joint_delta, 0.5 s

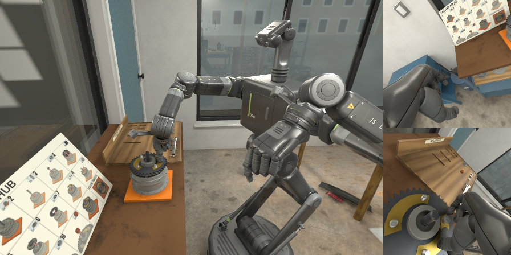R joints 101 1 -112 63 95 -109 156, 514 -71 120, 0 0 -100, -15 -99 0, 18, tips 17 23 106, 17 69 108, 6 44 74, -10 40 64, -22 40 57. L joints 77 85 -40 126 87 -91 39, 361 360 300, 0 -1 -100, -100 1 0, 33, tips 15 -14 124, 15 -80 125, 6 -43 74, -10 -40 66, -21 -39 60. Torso joints 316. Base. Camera 672 671 617, -35 -83 -43, -92 39 0

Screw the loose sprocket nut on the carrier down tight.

R528536498607435548396498t500502500i500500500m500500500r500501501l500500502 L500500500500500500500499t499500500m500500500r500500500l500500500 B500500500
